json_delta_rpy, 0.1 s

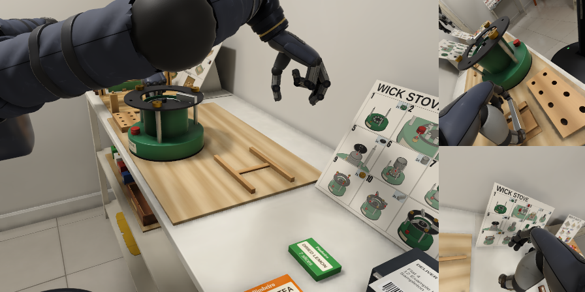R 610 -330 261, 0 1 -100, 77 -64 0, 56, tips 15 11 124, 24 82 125, 6 82 126, -10 40 66, -21 39 60. L 534 299 72, 0 0 -100, 12 99 0, 39, tips 15 -9 124, 15 -82 125, 6 -44 63, -10 -41 57, -21 -41 52. Base. Camera 103 -832 479, 49 76 -43, 85 -53 2

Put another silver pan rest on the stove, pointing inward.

{"left": {"position": {"x": -0.3, "y": -0.5, "z": 6.4}, "rotation": {"roll": 0.0, "pitch": 0.0, "yaw": 0.7}, "grip": 0.25}}
